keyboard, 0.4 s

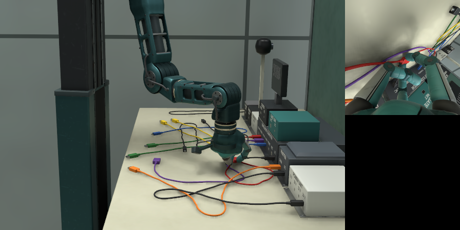R 185 469 1398, 26 73 64, 27 -69 67, 25, tips 0 30 107, 14 8 151, -14 8 151. Base. Camera 480, 0 23 97, 100 -1 0

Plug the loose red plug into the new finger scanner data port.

> r14 w3 x15
